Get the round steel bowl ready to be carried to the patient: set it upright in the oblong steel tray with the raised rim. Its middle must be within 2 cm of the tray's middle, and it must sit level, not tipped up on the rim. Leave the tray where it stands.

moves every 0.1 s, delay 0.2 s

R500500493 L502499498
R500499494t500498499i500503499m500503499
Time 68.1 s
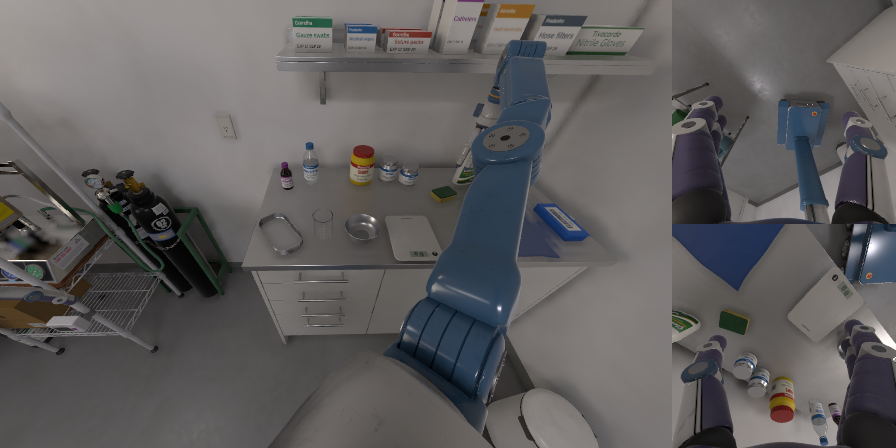C545 R605580406500600499431499427126t500425646i512574647m488574647e579546333 L357606287500600501568499573126t500575645i512426647m488426647e418525229

Rt500490494i500510495m500510495 L502499498
Rt500481487i500520488m500520488e495499502
Rt500477483i500524484m500524484e497499502
R500500493t500481485i500520486m500520486
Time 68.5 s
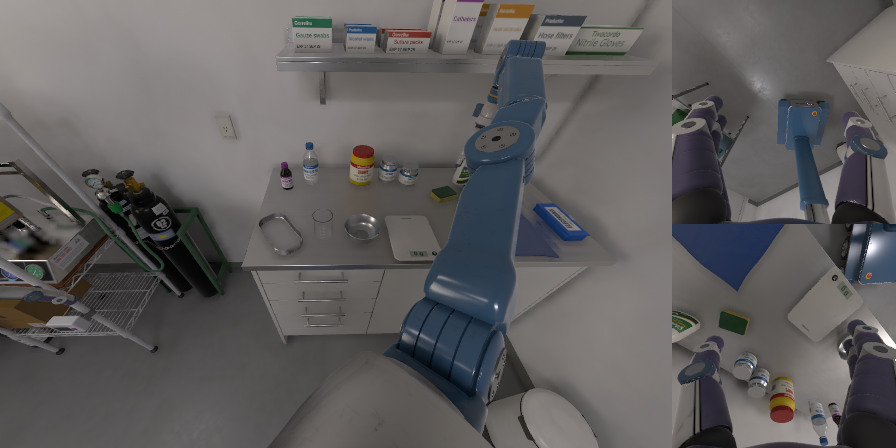C545 R605580406500600499431499427126t500417641i512582643m488582643e577547334 L357606287501600500568499573126t500575645i512426647m488426647e417525229

hold
hold
R499501494
Rt500501501i500499501m500499501
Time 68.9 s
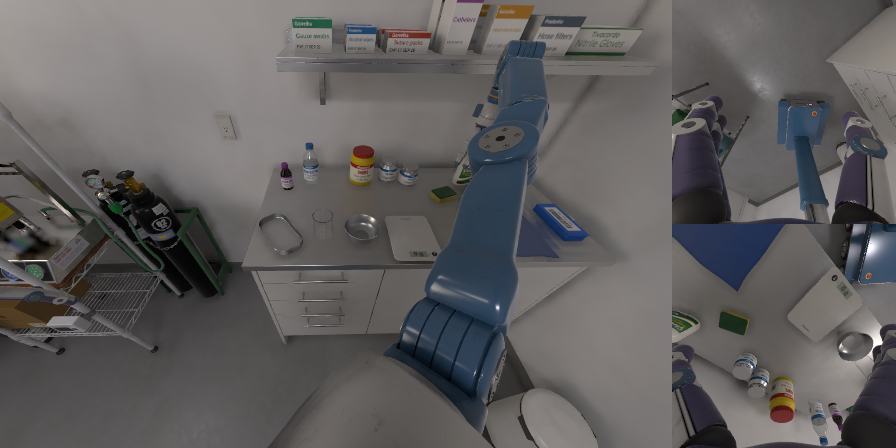C545 R605580406500600499431499427126t500398626i512601629m488601629e578547334 L357606287501600500568499573126t500575645i512426647m488426647e417525230

R498506494500499501500t500512510i500487508m500487508
R496515493499497503500
R492525493498494505500t500513510i500488507m500488507
R488532493496492507500t500506504i500492505m500492505
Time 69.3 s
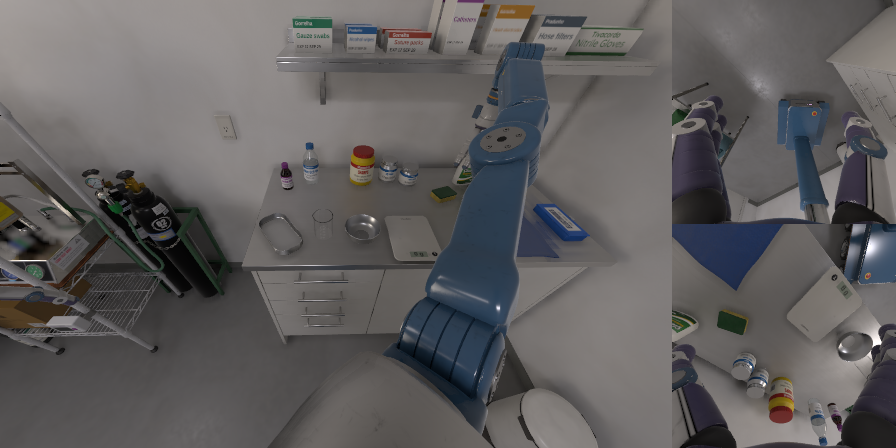C545 R604583406498600498432497426126t500406633i512593635m488593635e580547333 L357606287501600500568499573126t500575645i512426647m488426647e418525229

R482538493495490508500t500505504
R475542493494488507500t500504502i500497501m500497501
R467540493495487506500t500515507i500490505m500490505
R463537493495487504500t500505503i500496502m500496502
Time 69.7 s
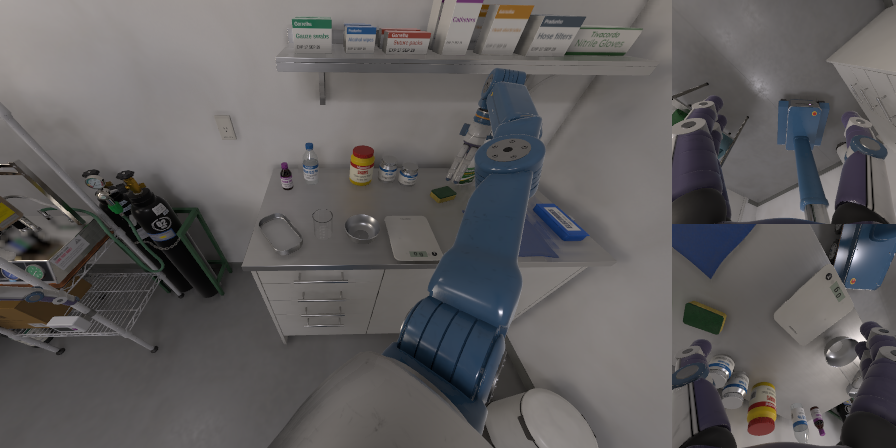C545 R597598406489599490444485418126t500413638i512585639m488585639e583553333 L357606287501600500568499573126t500575645i512426647m488426647e417525229

R458530492496486501500t500513506i500490505m500490505
R456526491498486497500t500494497i500504498m500504498
R453521490500487494500t500493497i500505498m500505498
R452519488501488492500
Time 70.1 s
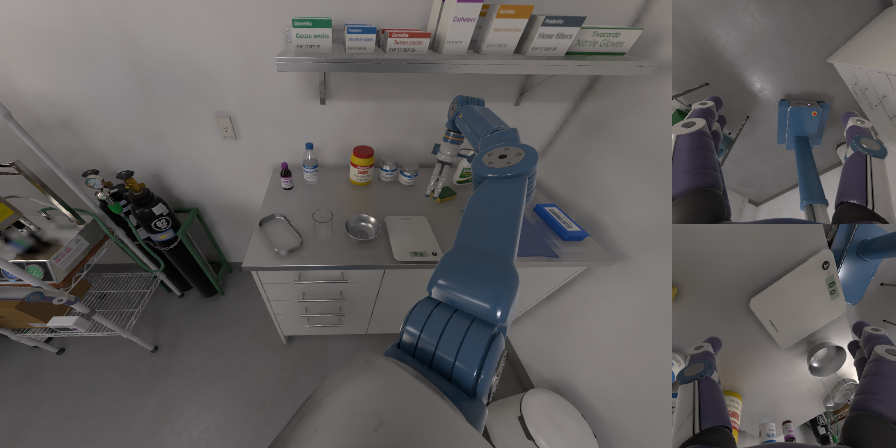C545 R577614407493598481464480409126t500422642i512579642m488579642e583556334 L357606287501600500568499573126t500575645i512426647m488426647e417525229

R453516486502488491500
R453516484503487490500
R455516482504488489500
R456516479505488489500
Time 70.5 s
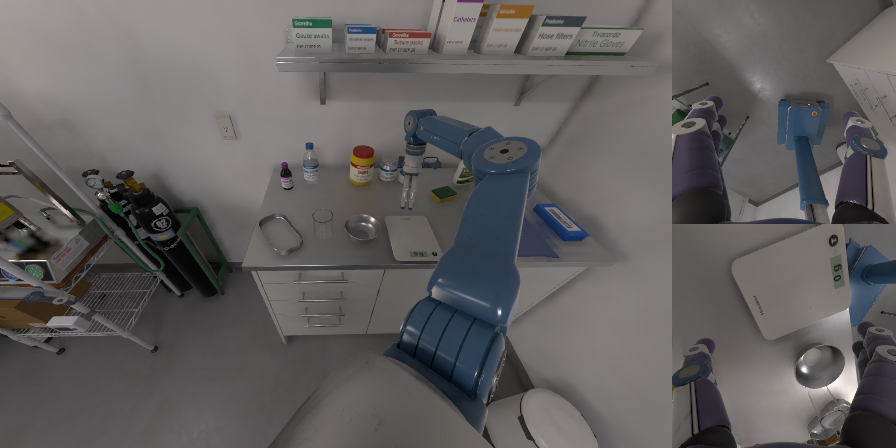C545 R559620405508598484477486404126t500414639i512584640m488584640e580551334 L357606287500600500568499573126t500575645i512426647m488426647e417525229

R458518476505487489500
R462519476505488491500
R467518476505489493500
R473516479504490495500
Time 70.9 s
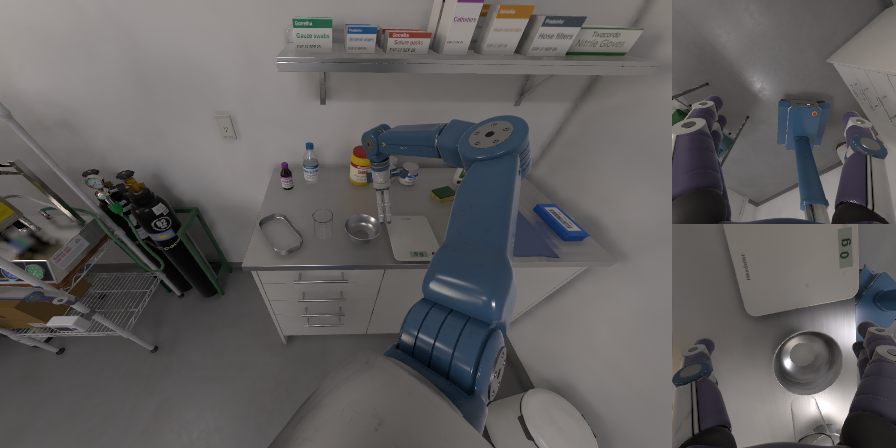C545 R539628398526596495494496400126t500414639i512584640m488584640e571543335 L357606287500600500568499573126t500575645i512426647m488426647e417525229

R482513483503492497500
R490509487502494498500
R497504491
R502500495500499500500
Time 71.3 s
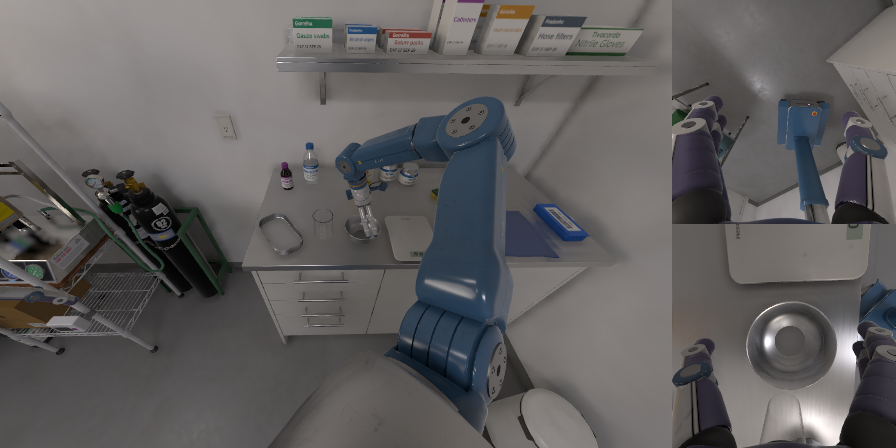C545 R528635392532595504507502400126t500414639i512584640m488584640e563538336 L357606287501600500568499573126t500575645i512426647m488426647e418525229

hold
hold
R506498497
hold
hold
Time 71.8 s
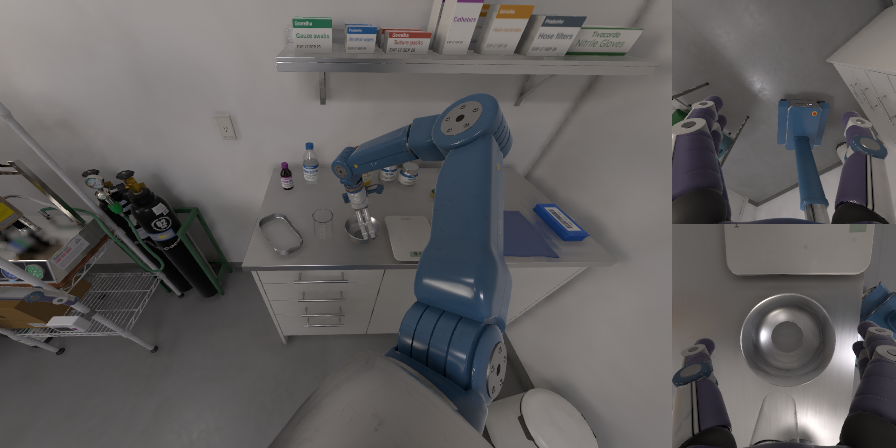C545 R528635392532595504508502400126t500414639i512584640m488584640e562537336 L357606287501600500568499573126t500575645i512426647m488426647e417525229

R507497496
hold
hold
R506498497
hold
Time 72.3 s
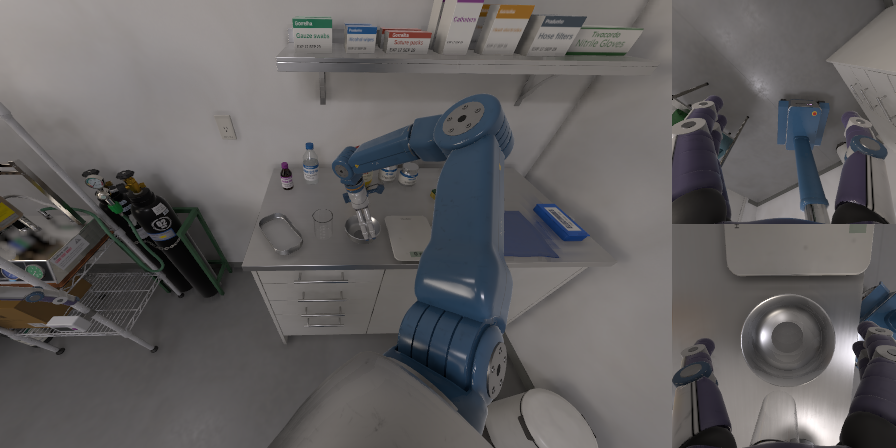C545 R528635392532595504508502400126t500414639i512584640m488584640e562538336 L357606287501600500568499573126t500575645i512426647m488426647e417525229

R505499496
R505505495499500500500
R505511495498500500500t500503502i500499501m500499501
R505516495t500509504i500496502m500496502
R504517495499501500500t500503502i500497502m500497502
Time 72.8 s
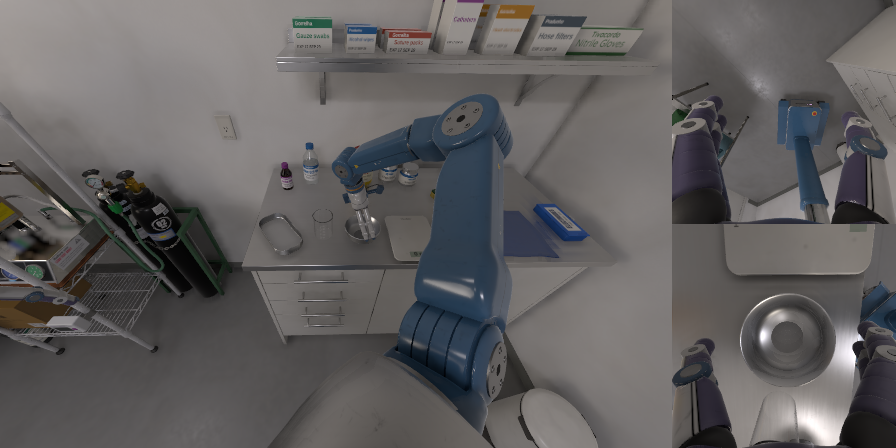C545 R528637392531595504508501400126t500414639i512584640m488584640e561538337 L357606287501600500568499573126t500575645i512426647m488426647e417525229

R504515496t500508504i500495503m500495503
R505511496t500513505i500491504m500491504
R506505496t500503501i500497501m500497501
Rt500494497i500502499m500502499
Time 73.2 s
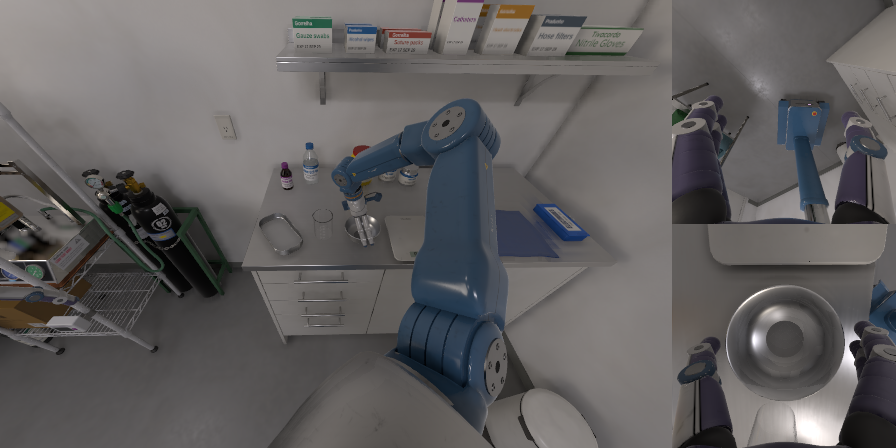C545 R527644391532595502508500400126t500421643i512580643m488580643e557540338 L357606287501600500568499573126t500575645i512426647m488426647e417525229

hold
Rt500501501i500492503m500492503
Rt500513503
Rt500516503
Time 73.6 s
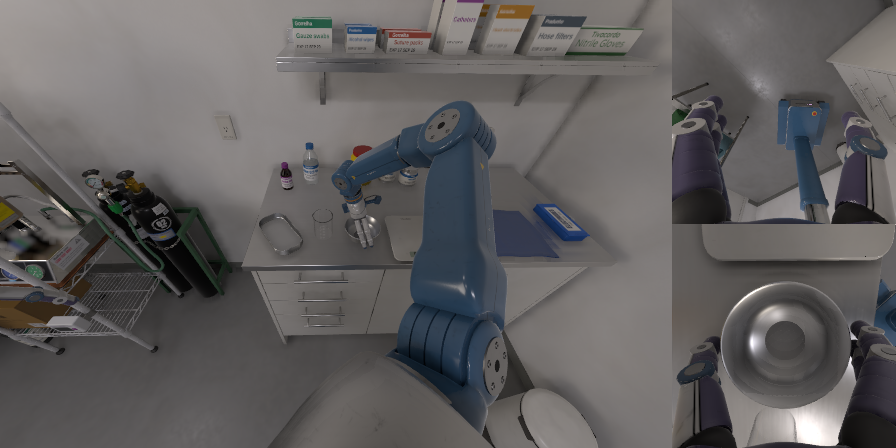C545 R527645391531595502508500400126t500419642i512580643m488580643e557540339 L357606287501600500568499573126t500575645i512426647m488426647e417525229

Rt500512501i500487501m500491501
Rt500501501i500487501m500499501
Rt500504503i500494502m500492503
Rt500522506i500487505m500483505
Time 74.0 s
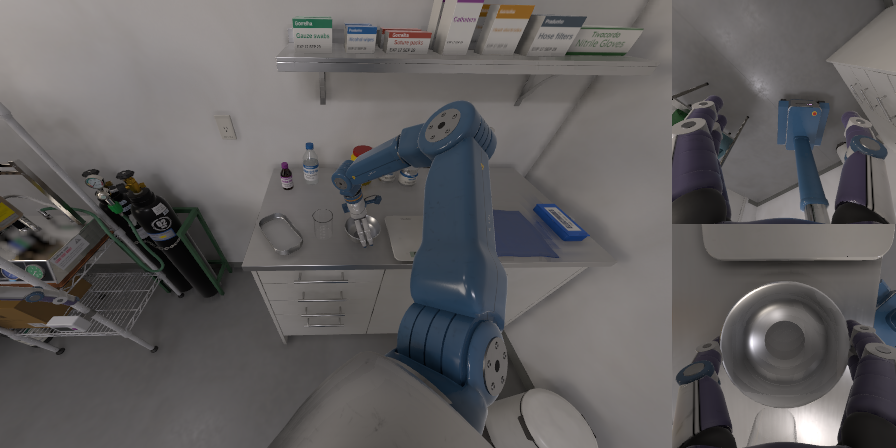C545 R527645391531595502508500400119t500432645i512568646m488570646e557541339 L357606287501600500568499573126t500575645i512426647m488426647e417525229

Rt500540505i500477505m500470505
Rt500543503i500472504m500469504
Rt500542502i500469503m500469503
Rm500470504
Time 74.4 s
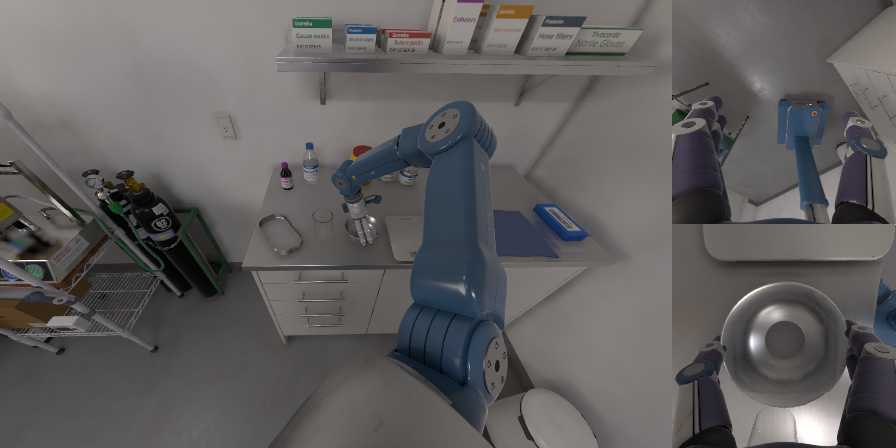C545 R527645391531595503508500400119t500432646i512567647m488568647e558540339 L357606287501600500568499573126t500575645i512426647m488426647e417525230

hold
Ri500469504
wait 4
R506492496
R506484496
R506474496
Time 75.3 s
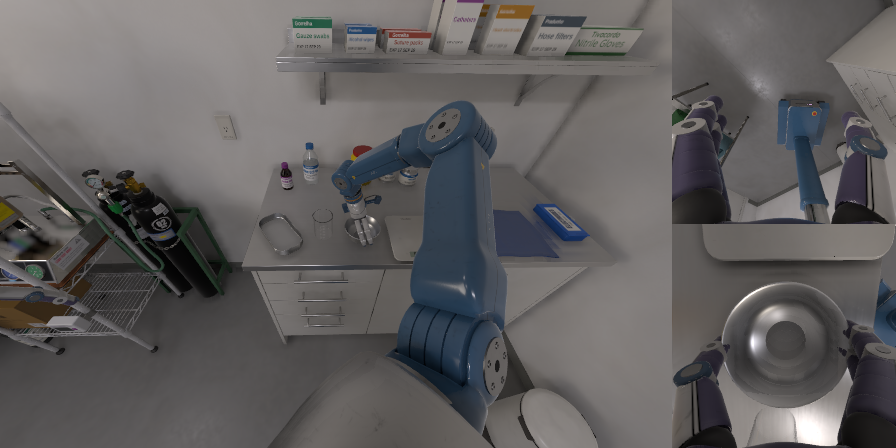C545 R527645391531595503508500400117t500433646i512567647m488567646e558540338 L357606287501600500568499573126t500575645i512426647m488426647e417525229

R505466496
R502458496499499500500
R498452496499498500500
R490451497500497500500
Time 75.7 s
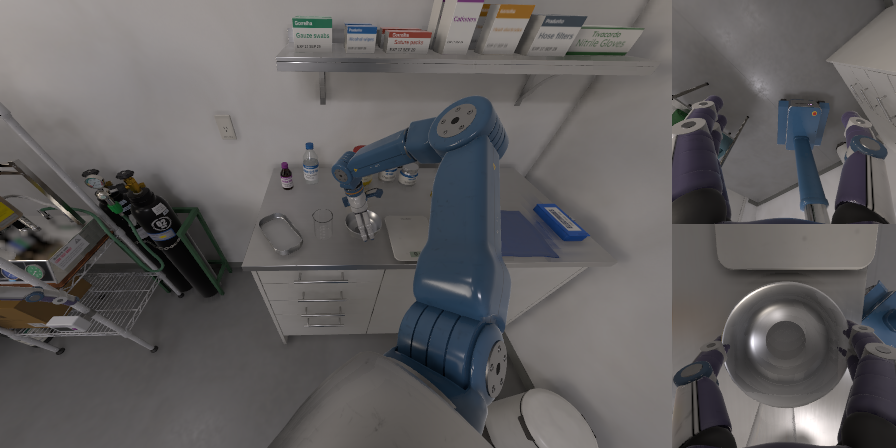C545 R527632391531595503509500400117t500433646i512567647m488567646e562536335 L357606287501600500568499573126t500575645i512426647m488426647e417525229

R480454497500495500500
R469460497500491499500
R460468496500489499500
R452478497500487500500
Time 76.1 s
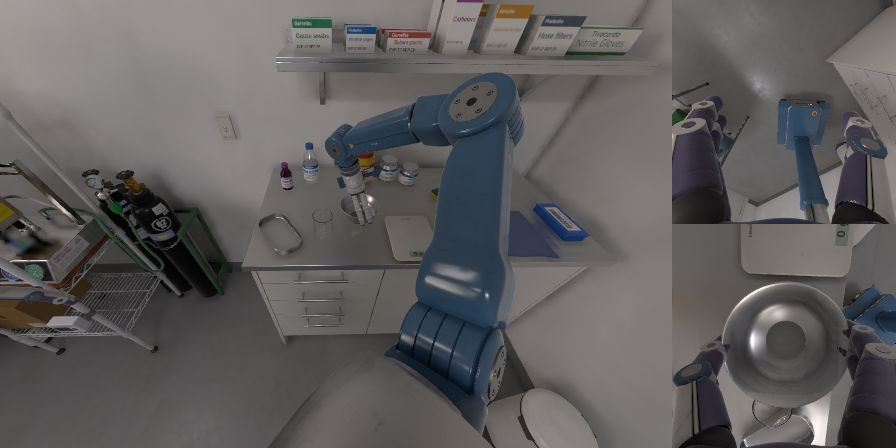C545 R517614391531595505517500401117t500433646i512567647m488567646e554525330 L357606287500600500568499573126t500575645i512426647m488426647e417525229

R447487497500485500500
R446495497500485501500
R445500497500485501500
R446506497500485501500
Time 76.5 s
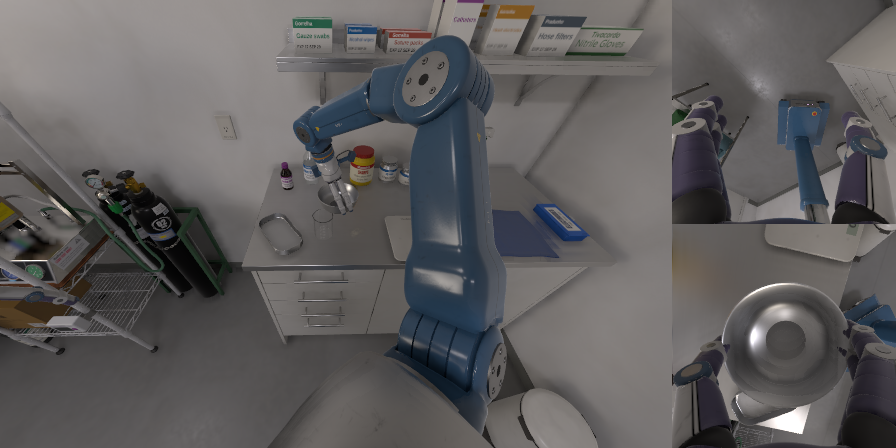C545 R495607390530595512537500407117t500433646i512567647m488567646e531518324 L357606287500600500568499573126t500575645i512426647m488426647e418525229

R446511497500484501500
R448519497500485501500
R453526497500487501500
R460532497500489501500
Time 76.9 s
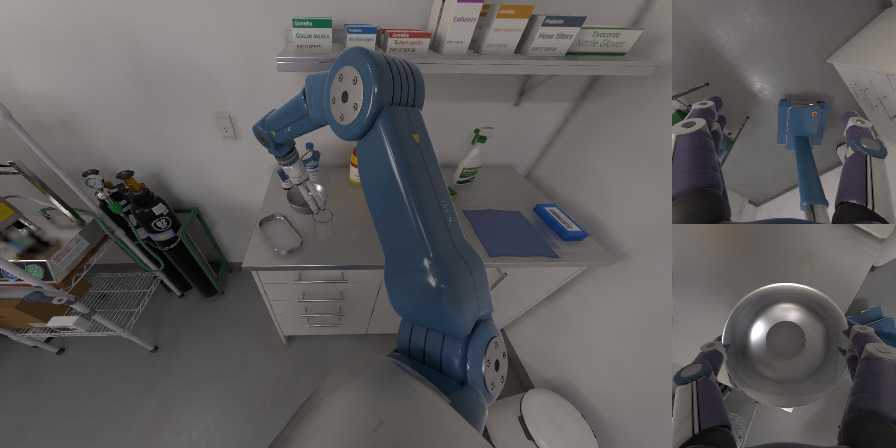C545 R472612390527595518556500417117t500433646i512567647m488567646e510523321 L357606287500600501568499573126t500575645i512426647m488426647e418525229

R467535498500490501500
R477532498500492501500
R484528498500494501500
R490521498500497501500
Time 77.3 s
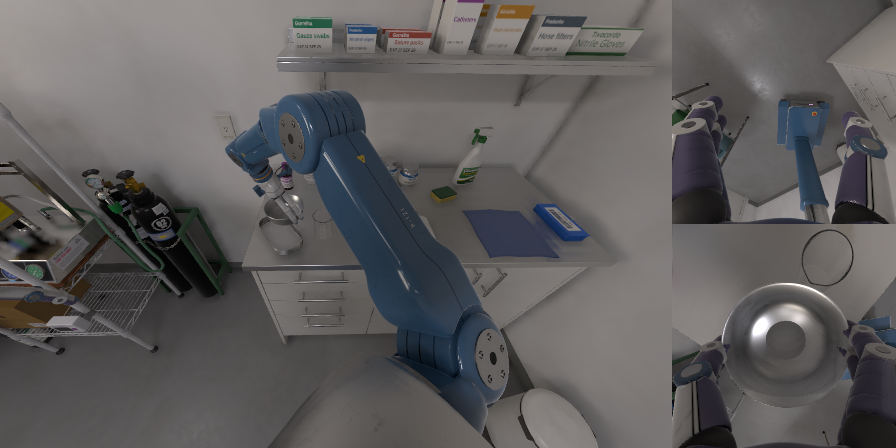C545 R457624389524595521567499426117t500433646i512567647m488567646e497533321 L357606287500600500568499573126t500575645i512426647m488426647e418525229

R495513498501498501500
R499506498
R502501498
R503499498500500500500
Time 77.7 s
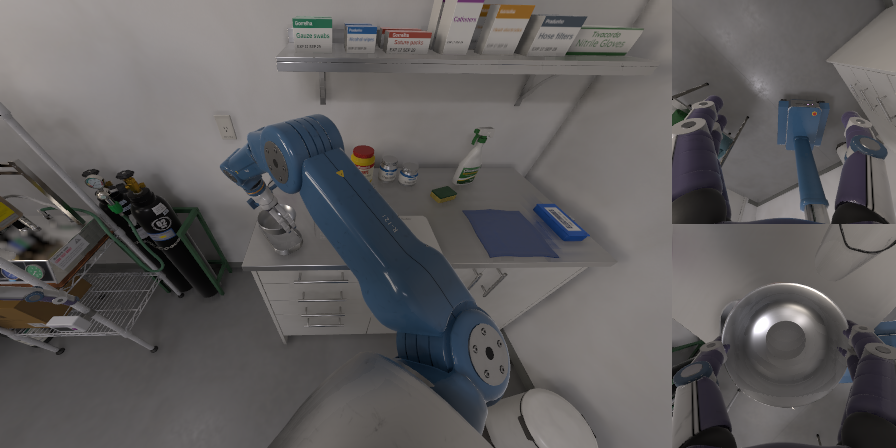C545 R452632389522595522570500429117t500433646i512567647m488567646e493538321 L357606287501600500568499573126t500575645i512426647m488426647e418525229

hold
hold
hold
hold
R503497498
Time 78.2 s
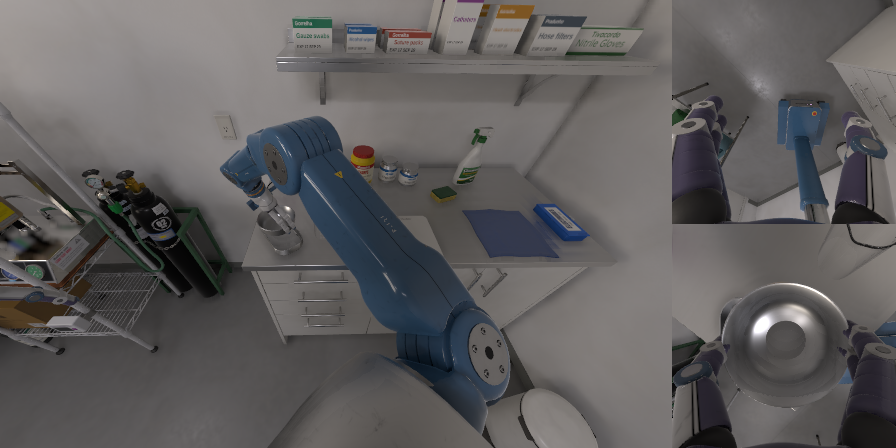C545 R452633389522595522571500429117t500433646i512567647m488567646e493539321 L357606287501600500568499573126t500575645i512426647m488426647e418525229

R503497499
hold
hold
hold
R503505499500500499500
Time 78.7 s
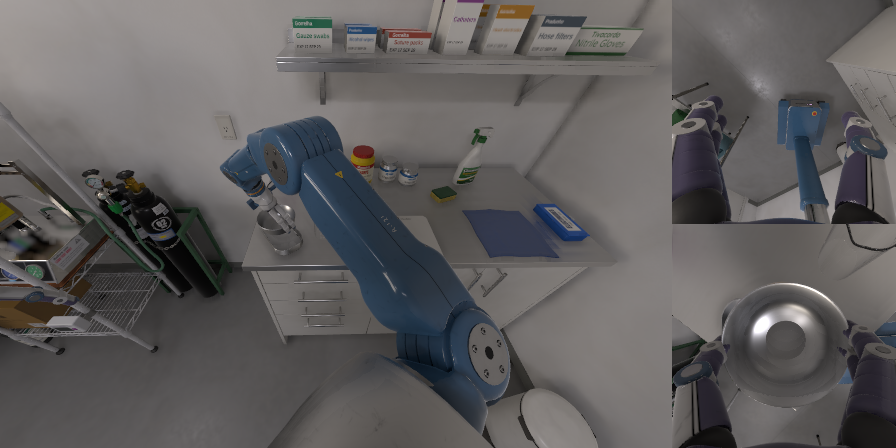C545 R452632390522595522571500429117t500433646i512567647m488567646e493539321 L357606287501600500568499573126t500575645i512426647m488426647e417525229

R504511500499500499500
R504515501498501499500
R504516501498501499500
R504516498
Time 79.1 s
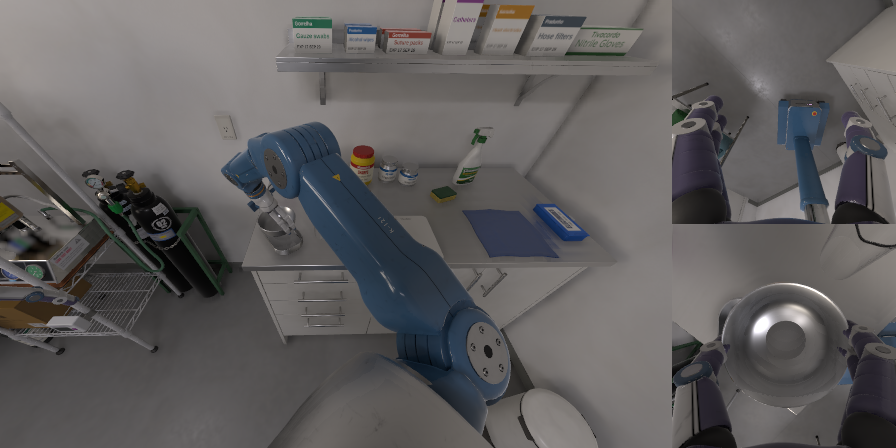C545 R452637391523595520570498429117t500433646i512567647m488567646e492543323 L357606287501600500568499573126t500575645i512426647m488426647e417525229

R505515496
R506512495
R506509494500500499500
R506506494
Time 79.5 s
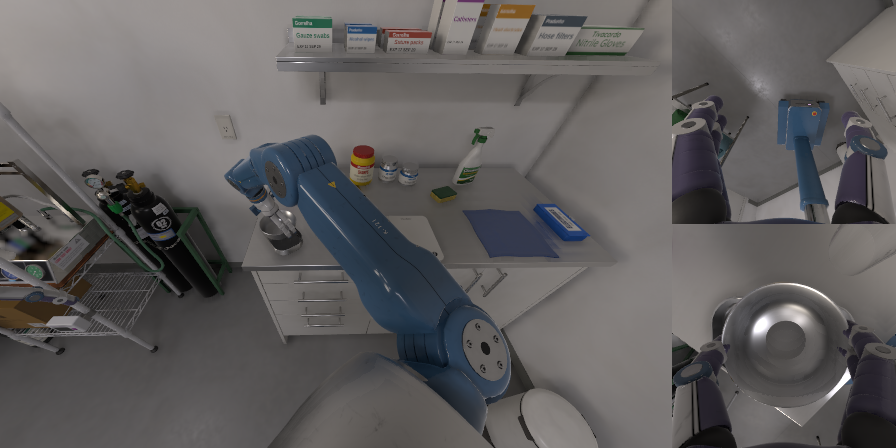C545 R451642392523595520570498429117t500433646i512567647m488567646e491547324 L357606287501600500568499573126t500575645i512426647m488426647e418525229

hold
hold
R507502493
R507503493t500529503i500476504m500477504
Rt500510502i500492502m500492502
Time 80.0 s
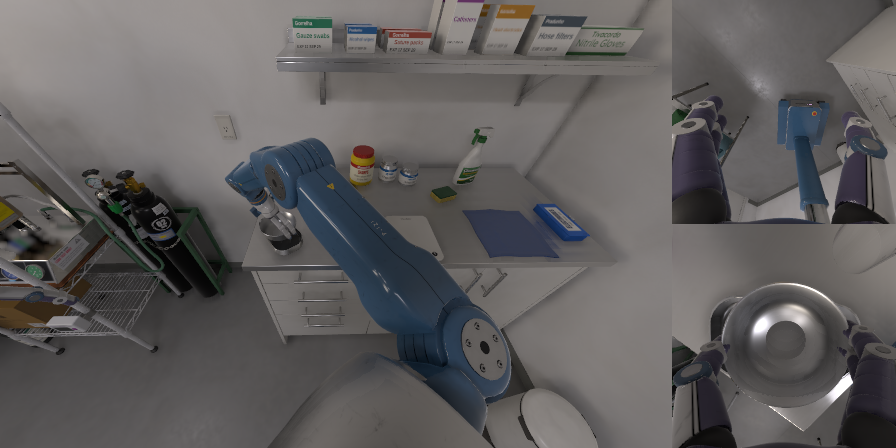C545 R451643392523595520570498429117t500433646i512567647m488567646e490548325 L357606287501600500568499573126t500575645i512426647m488426647e417525229

R508503493t500499500i500501500m500501500
Rt500498500i500503500m500503500
R507502493t500497501i500505501m500504501
Rt500493499i500511497m500510498
Rt500491497i500510496m500510497
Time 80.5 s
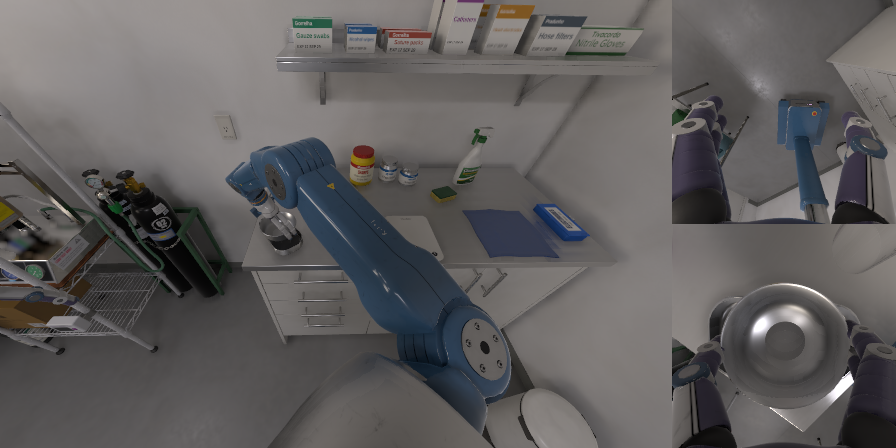C545 R451643392523595520570498429125t500428645i512570646m488571646e491548324 L357606287501600500568499573126t500575645i512426647m488426647e418525229

Rt500491496i500505497
Rt500496498m500502499
Rt500499500
Rt500502501m500498501
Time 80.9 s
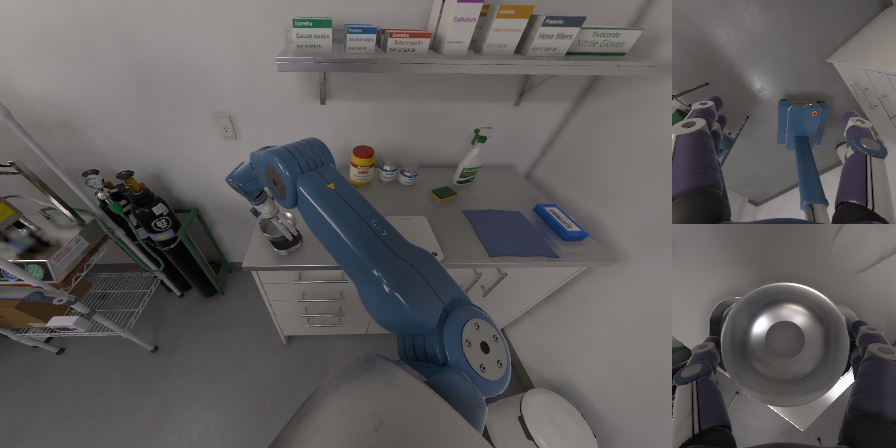C545 R451643392523595520570498429126t500419642i512579643m488580643e490548325 L357606287501600500568499573126t500575645i512426647m488426647e417525229

hold
R507502493t500497498i500504498m500503498
R507495493
R508486493i500504498
R509476490
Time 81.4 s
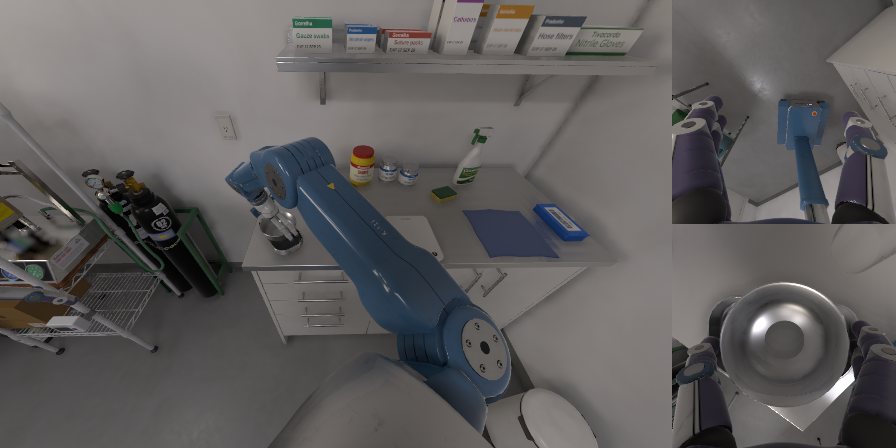C545 R451642392523595520570498429126t500418641i512581642m488581643e491547324 L357606287501600500568499573126t500575645i512426647m488426647e418525229

R511469487500500500500m500501499
R516466478
R522468471
R522470471
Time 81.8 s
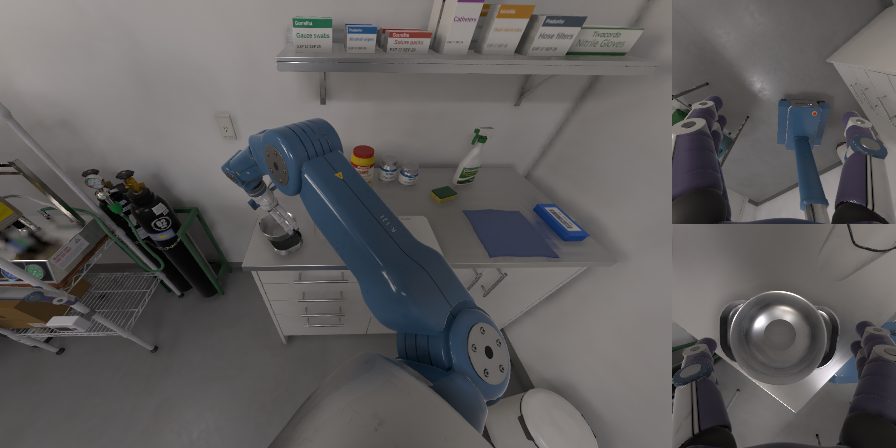C545 R454630388523595521570499429126t500416640i512583641m488583641e495535320 L357606287501600500568499573126t500575645i512426647m488426647e418525229

R519475476
R515481481
R511486485
R506492492
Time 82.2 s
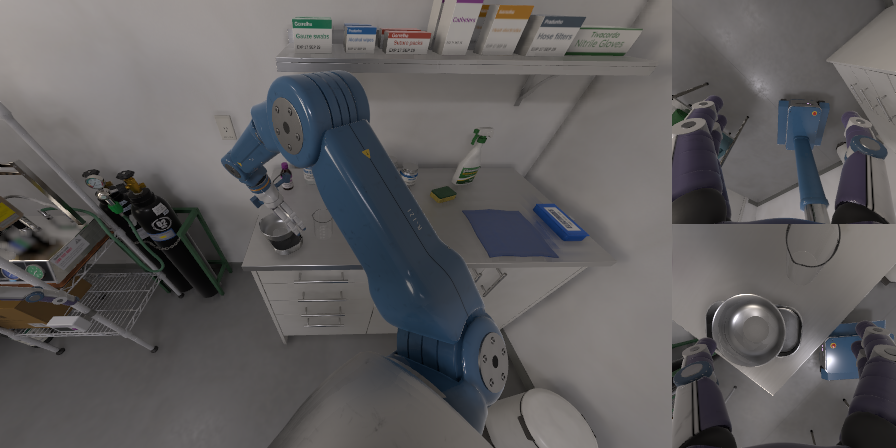C545 R462619377523595521570498429126t500416640i512583641m488583641e502521313 L357606287501600500568499573126t500575645i512426647m488426647e417525230

hold
hold
hold
hold
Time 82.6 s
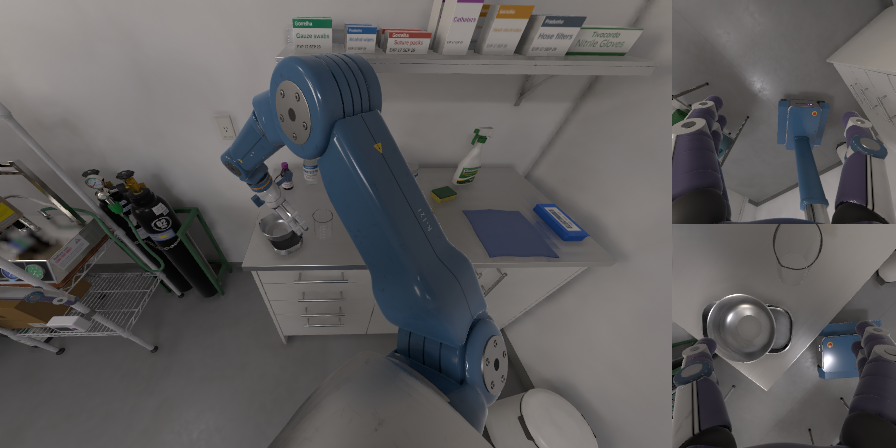C545 R463618376523595520570498429126t500416640i512583641m488583641e503519312 L357606287501600500568499573126t500575645i512426647m488426647e417525229

hold
hold
hold
hold
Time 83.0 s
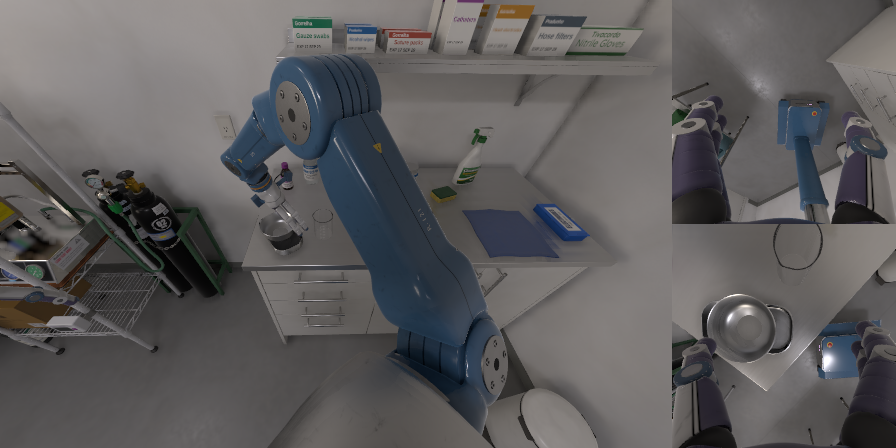C545 R463618376523595520570498429126t500416640i512583641m488583641e503519312 L357606287501600500568499573126t500575645i512426647m488426647e417525229

hold
hold
hold
hold
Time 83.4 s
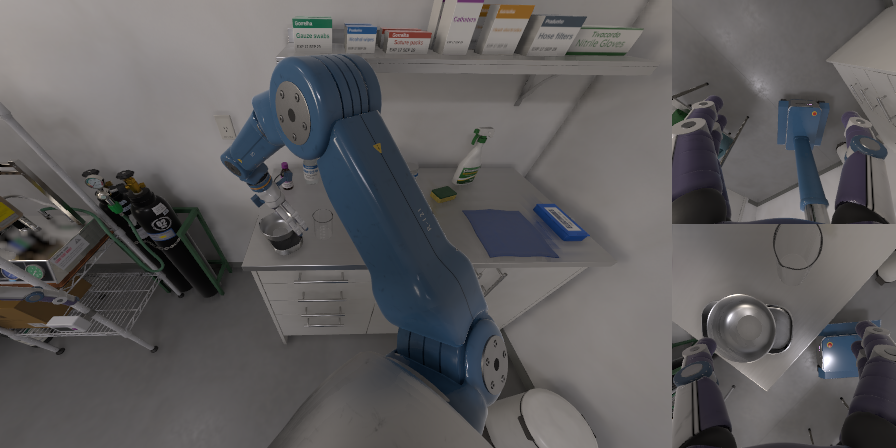C545 R463618376523595520570498429126t500416640i512583641m488583641e503519312 L357606287501600500568499573126t500575645i512426647m488426647e417525229

done
